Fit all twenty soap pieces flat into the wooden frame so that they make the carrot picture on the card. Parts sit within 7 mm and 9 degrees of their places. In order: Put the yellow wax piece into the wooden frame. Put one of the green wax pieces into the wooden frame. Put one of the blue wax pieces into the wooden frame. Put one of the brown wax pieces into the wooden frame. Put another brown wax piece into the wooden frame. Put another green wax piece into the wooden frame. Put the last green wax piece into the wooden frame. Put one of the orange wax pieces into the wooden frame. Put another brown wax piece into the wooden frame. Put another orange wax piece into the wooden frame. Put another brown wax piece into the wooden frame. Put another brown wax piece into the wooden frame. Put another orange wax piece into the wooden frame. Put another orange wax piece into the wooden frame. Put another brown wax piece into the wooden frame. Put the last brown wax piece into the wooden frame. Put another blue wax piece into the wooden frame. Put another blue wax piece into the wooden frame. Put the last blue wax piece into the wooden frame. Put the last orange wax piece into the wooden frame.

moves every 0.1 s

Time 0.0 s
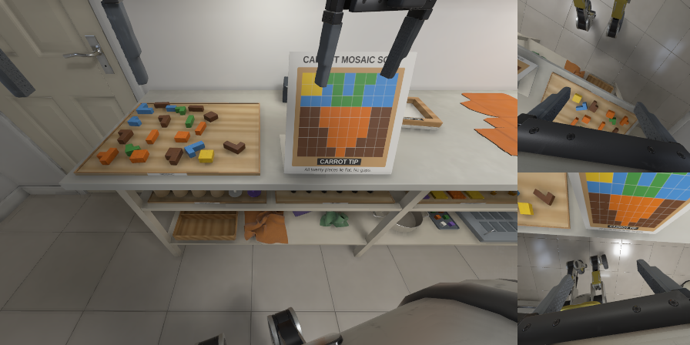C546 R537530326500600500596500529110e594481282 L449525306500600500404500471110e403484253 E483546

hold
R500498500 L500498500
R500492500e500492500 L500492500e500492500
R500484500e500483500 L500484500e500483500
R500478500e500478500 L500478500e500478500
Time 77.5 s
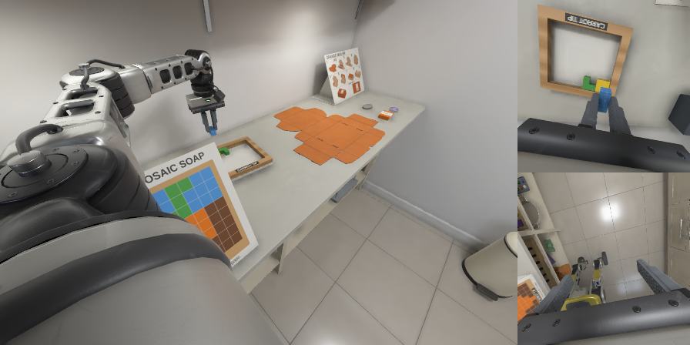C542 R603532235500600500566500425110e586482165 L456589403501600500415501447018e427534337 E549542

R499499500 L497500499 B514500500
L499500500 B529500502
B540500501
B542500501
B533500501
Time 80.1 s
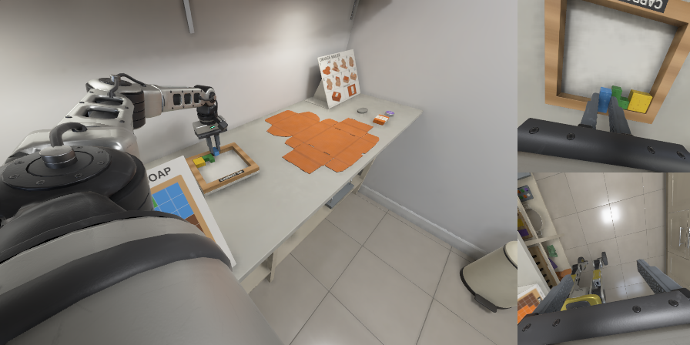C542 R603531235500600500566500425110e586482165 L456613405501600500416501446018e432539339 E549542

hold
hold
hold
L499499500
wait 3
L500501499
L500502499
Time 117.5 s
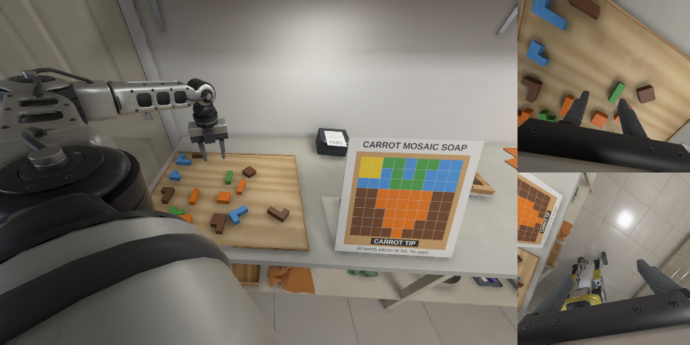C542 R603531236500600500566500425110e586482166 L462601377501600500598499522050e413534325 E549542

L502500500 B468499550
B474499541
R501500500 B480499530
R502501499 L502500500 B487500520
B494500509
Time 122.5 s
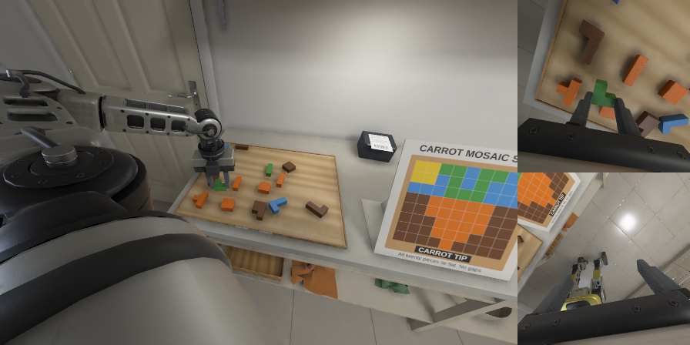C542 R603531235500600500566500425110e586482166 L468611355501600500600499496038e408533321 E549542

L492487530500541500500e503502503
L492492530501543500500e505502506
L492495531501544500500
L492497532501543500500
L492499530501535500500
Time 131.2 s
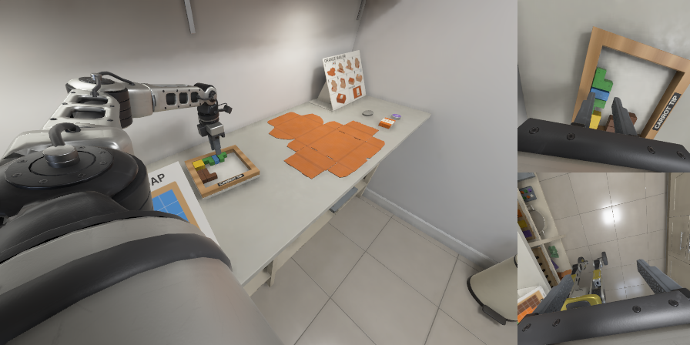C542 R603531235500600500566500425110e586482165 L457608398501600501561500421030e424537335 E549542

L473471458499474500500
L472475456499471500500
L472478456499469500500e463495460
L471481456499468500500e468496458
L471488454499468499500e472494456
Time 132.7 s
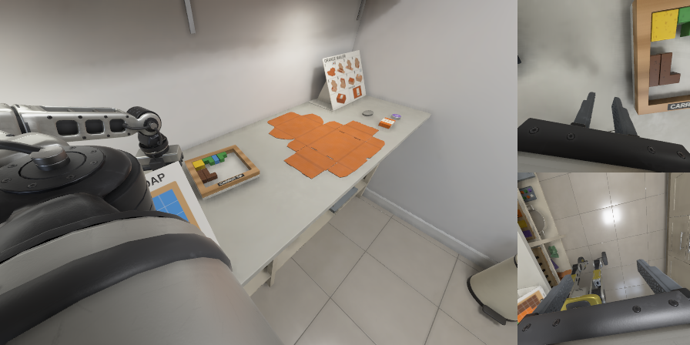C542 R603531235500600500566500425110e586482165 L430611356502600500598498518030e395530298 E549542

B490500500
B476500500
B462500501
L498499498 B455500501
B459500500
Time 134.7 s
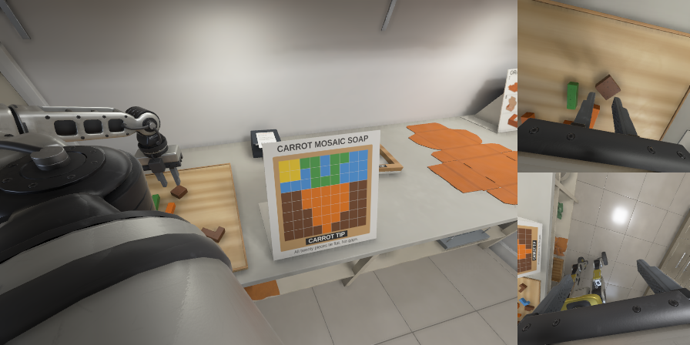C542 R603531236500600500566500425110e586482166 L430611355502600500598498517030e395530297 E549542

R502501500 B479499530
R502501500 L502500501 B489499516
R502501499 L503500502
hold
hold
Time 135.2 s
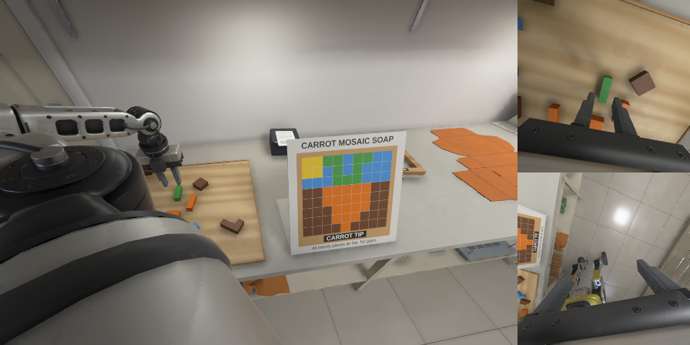C542 R603531235500600500566500425110e586482165 L430611356502600500598498517030e395530298 E549542

hold
hold
hold
hold
L501508500
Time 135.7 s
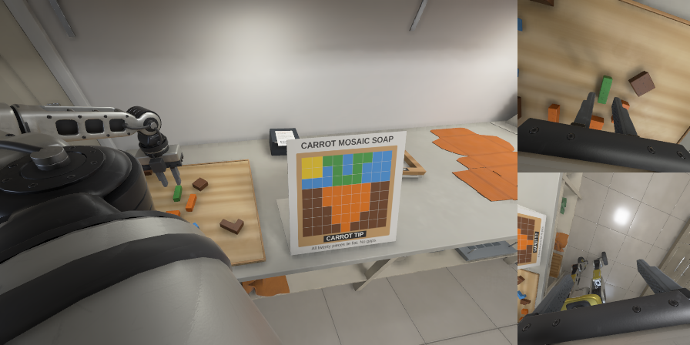C542 R603531235500600500566500425110e586482165 L430611356502600500598498517030e395530298 E549542

L502516500
L502518500
L502517500
L501515500
L500512500
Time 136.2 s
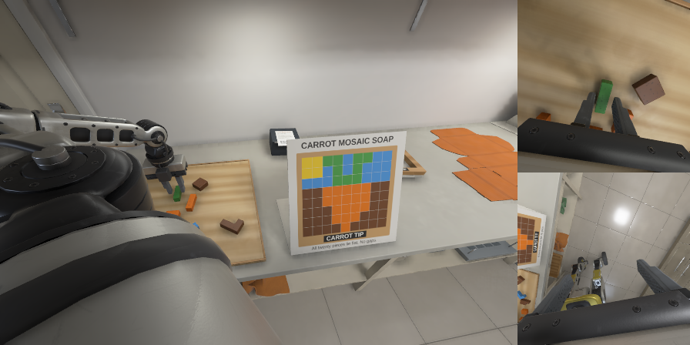C542 R603531235500600500566500425110e586482165 L431620356502600500598498517030e396531302 E549542

L500507500
hold
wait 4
L501500500
hold
hold
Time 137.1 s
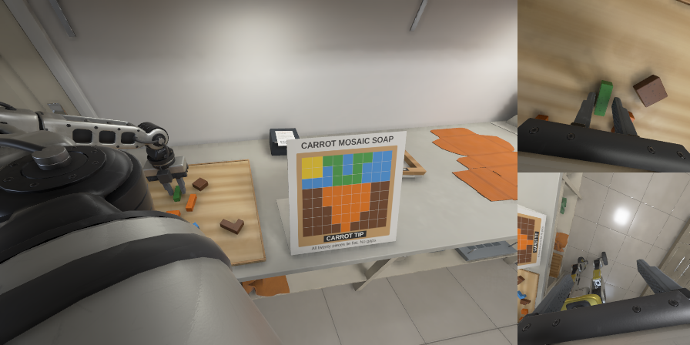C542 R603531235500600500566500425110e586482165 L431621356502600500598498517030e397531302 E549542

hold
L500500500500501500470
hold
hold
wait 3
L500487501e498501495
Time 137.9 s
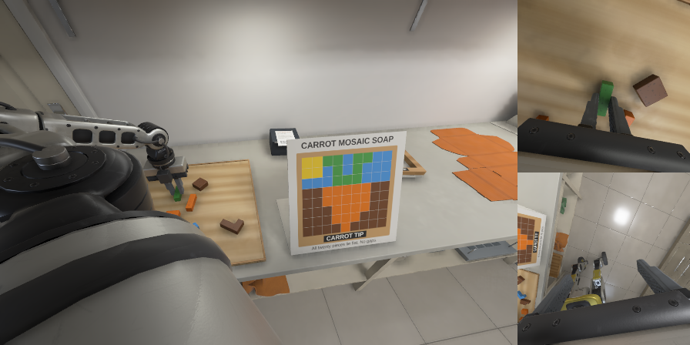C542 R603531235500600500566500425110e586482165 L431621356502600500599498517018e397531302 E549542

L502474502500503500500e497500492
L512470508500514500500e500499500
L522473515500526500500e506502514
L528481520500533500500
L530490521501535500500
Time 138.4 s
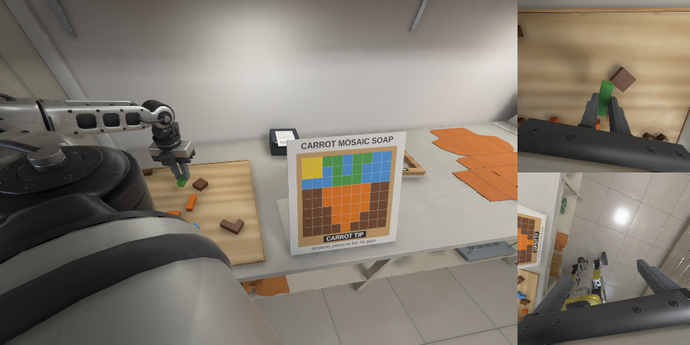C542 R603531235500600500566500425110e586482165 L440608362502600500599498483018e398532306 E549542

L530496521501536500500
L530498521501536500500
L531499522501535500500
L532499522501533500500
L529500520501527500500
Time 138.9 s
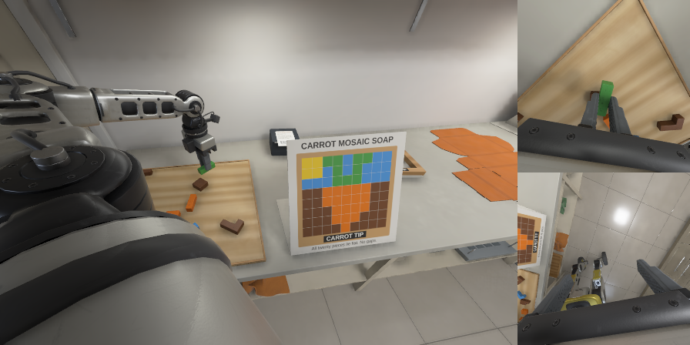C542 R603531235500600500566500425110e586482165 L456607373502600500567499426018e409533321 E549542

L523500516501518500500
L513500509500509500500
L504500503500503500500
hold
hold
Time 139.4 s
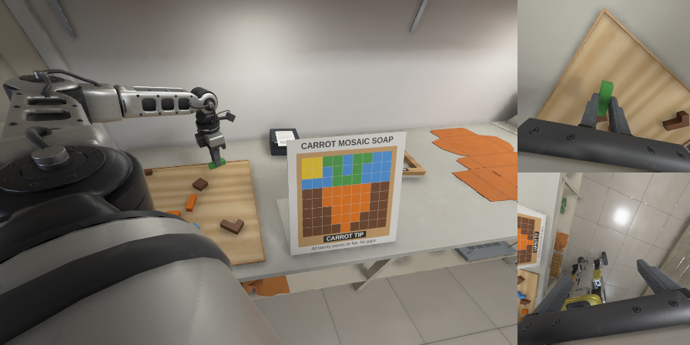C542 R603531235500600500566500425110e586482165 L463607378502600500554499416018e414534327 E549542

hold
hold
B503500497
B509500487
L501500500 B518500473
R502501500 B527499460
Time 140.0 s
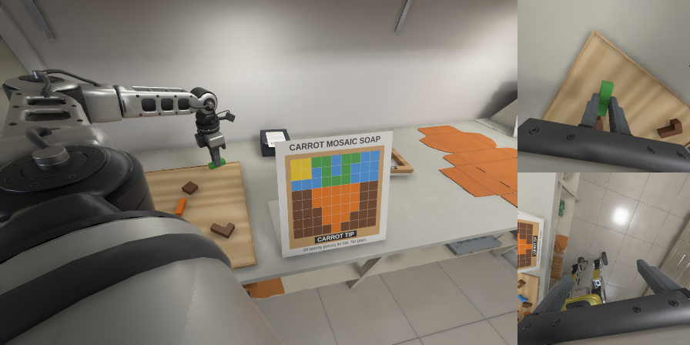C542 R603531235500600500566500425110e586482166 L463607378502600500554499416018e411534325 E549542

L503500501 B536498448
B542497439
B547497432
L501500500 B549497427
R500500499 L501500500500501500500 B550497425
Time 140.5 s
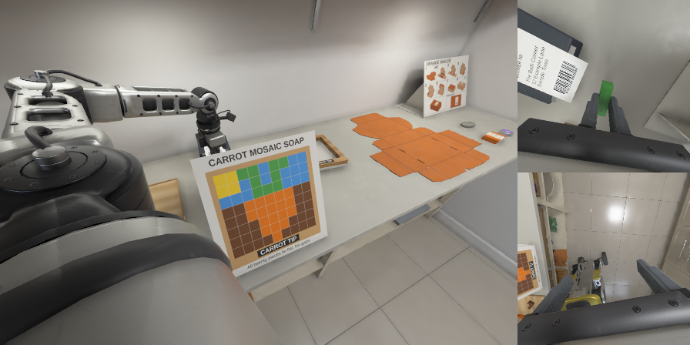C542 R603531235500600500566500425110e586482165 L463607378502600500554499416018e414534327 E549542

B549497427
B547497431
B543497437
R500500500 B536498446
L499499499 B528499458
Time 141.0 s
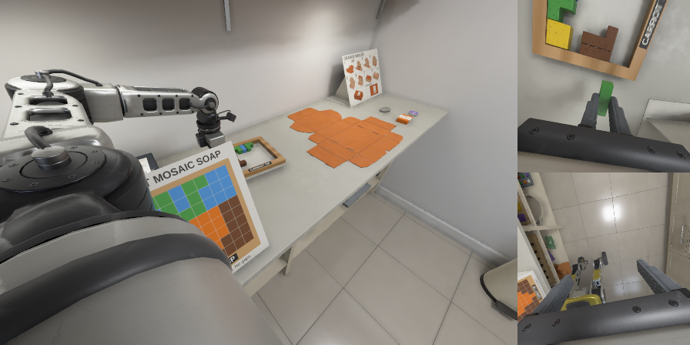C542 R603531235500600500566500425110e585482165 L463607378501600500553499415018e411534325 E549542

L498499499 B520499471
R498499500 B511500484
L498500499
L497500499
hold
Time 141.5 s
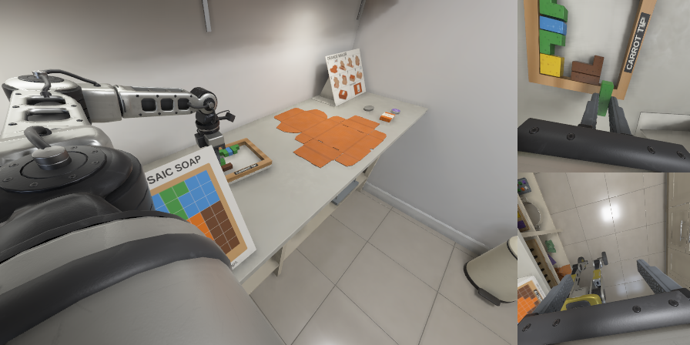C542 R603531235500600500566500425110e586482165 L463607378502600500553499415018e414534327 E549542

L501500500500499500500
hold
L500500500
hold
hold
hold
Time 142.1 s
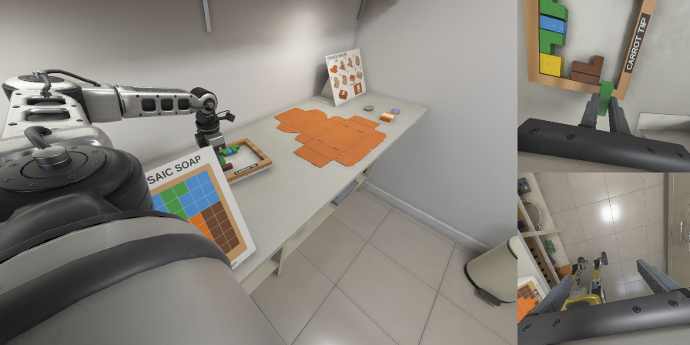C542 R603531235500600500566500425110e586482165 L463607378502600500554499416018e413534327 E549542

L504500513
L509500528
L513501537
L513501540
L512501538
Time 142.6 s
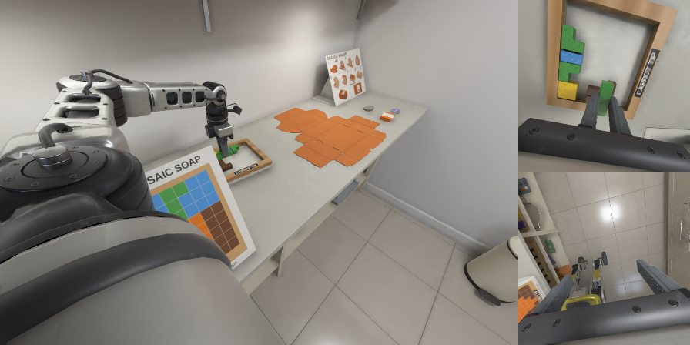C542 R603531235500600500566500425110e586482165 L468607394502600499554498416018e425536335 E549542

L511502534
L510503529
L508504524
L505506518
L503508512
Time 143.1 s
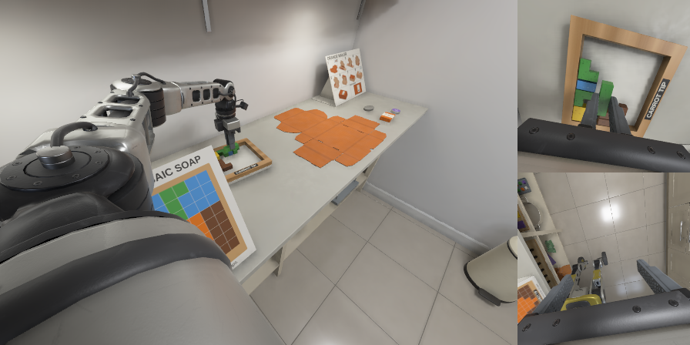C542 R603531235500600500566500425110e586482165 L472610407502600500554499416018e440540343 E549542

L502509506
L501509502
hold
L500502500500499500500
L500500500
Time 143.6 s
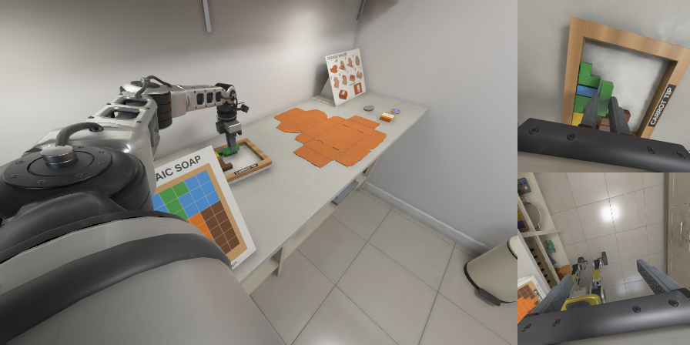C542 R603531235500600500566500425110e586482165 L473613408502600500554499416018e443541344 E549542

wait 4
L499499499
hold
hold
hold
L500502500
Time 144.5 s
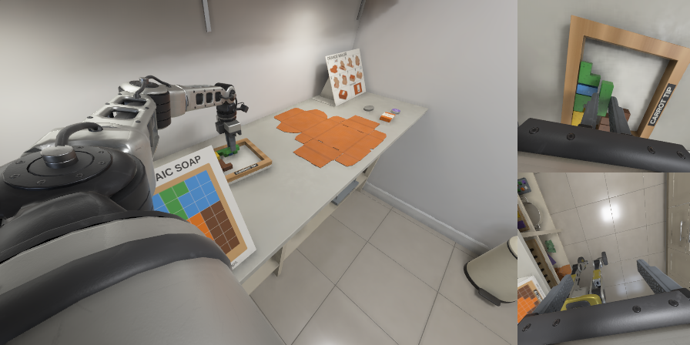C542 R603531235500600500566500425110e586482165 L472612408502600500555499416018e443541343 E549542

L500504501
L500505501
L500505500
L500505500
L500505500
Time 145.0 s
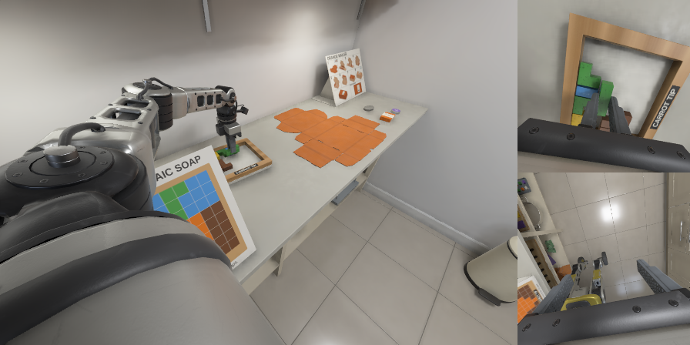C542 R603531235500600500566500425110e586482165 L472615408502600500555499416018e444542344 E549542

L500505500
L500506501
L500506501
L500505501
hold
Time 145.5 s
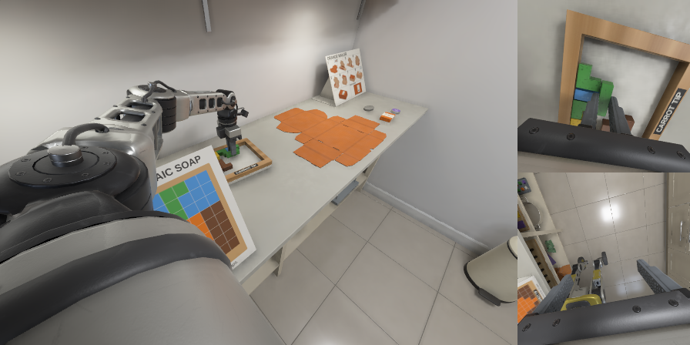C542 R603531235500600500566500425110e586482165 L472618408502600500555499416018e445543344 E549542

hold
L500500500500500500510
L500500500500500500507
hold
hold
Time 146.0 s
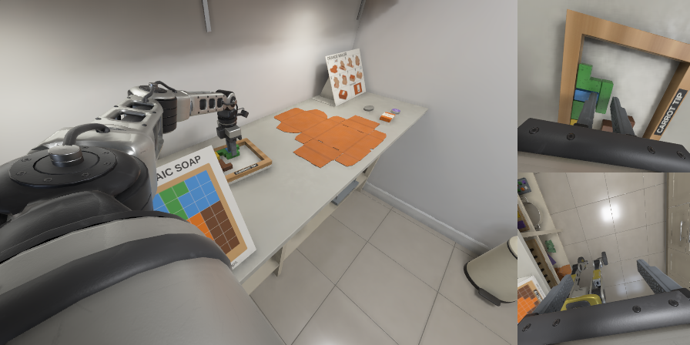C542 R603531235500600500566500425110e586482165 L472618408502600500555499416025e445544344 E549542

hold
hold
L498487495500504500525
L495475487500508500500
L490473473501517500500
L487478460501526500500
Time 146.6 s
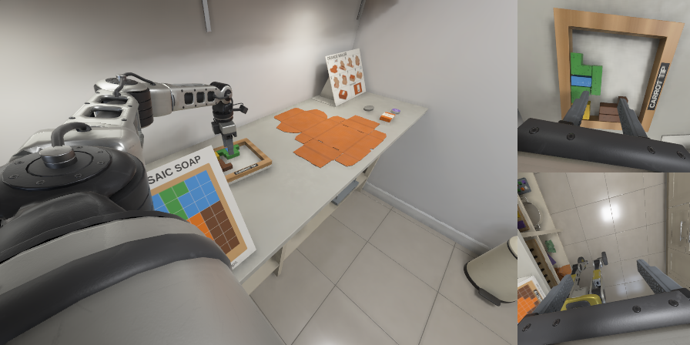C542 R603531235500600500566500425110e586482165 L469609400502600501538500407050e435539341 E549542

L485481453500531500500
L485483452500532500500
L487487457499526500500
L490490465499518500500
L494495480499510500500
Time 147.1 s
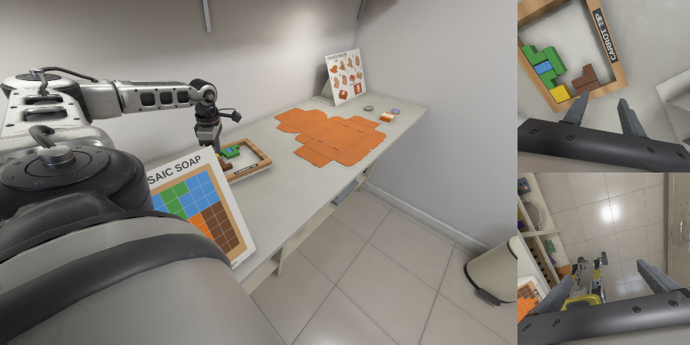C542 R603531235500600500566500425110e586482165 L463602379502600501495501400050e414534327 E549542

hold
hold
L501500500
hold
B496500505
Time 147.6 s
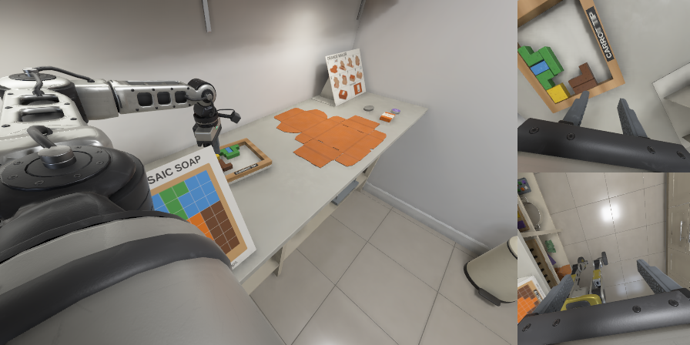C542 R603531235500600500566500425110e586482165 L462601377502600500492500400050e413533326 E549542

B489500515
B481500528
L497500499 B474499539
R499499500 L497500500 B467498549
B461498558
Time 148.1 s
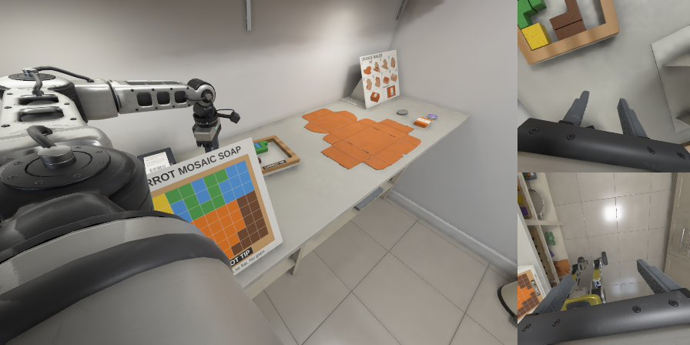C542 R603531235500600500566500425110e586482164 L462601377501600500492500400050e416533329 E549542

R499500500 L499499499 B456497566
B452497572
R499500500 B449497576
B448496577
L499500500 B448496577
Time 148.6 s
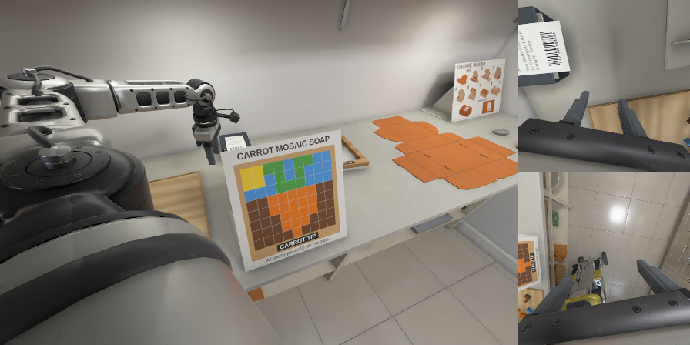C542 R603531235500600500566500425110e587482165 L462601377502600500492500400050e418533330 E549542

B449496576
B452497572
B456497567
B460498560
L502500500 B466498551
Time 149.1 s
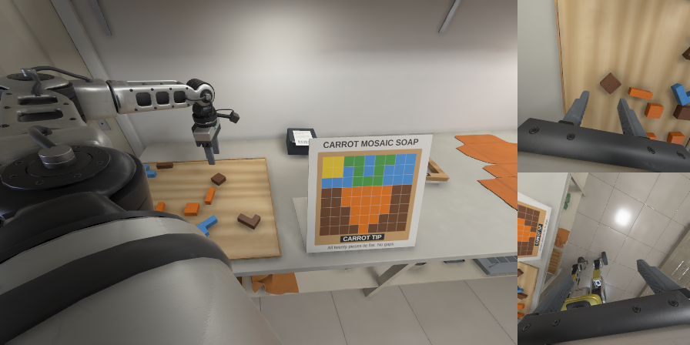C542 R603531235500600500566500425110e586482165 L462601378502600500492500400050e416533328 E549542

B473499541
L502500500 B480499530
R502501500 B488500518
L502500501
R501500499
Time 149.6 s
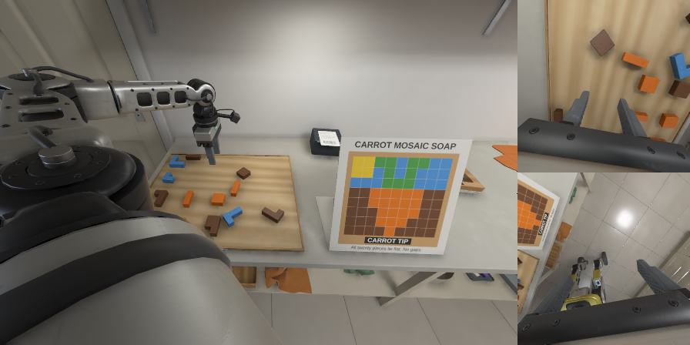C542 R603531235500600500566500425110e586482165 L462601378502600500492500400050e413533326 E549542

hold
hold
hold
hold
hold
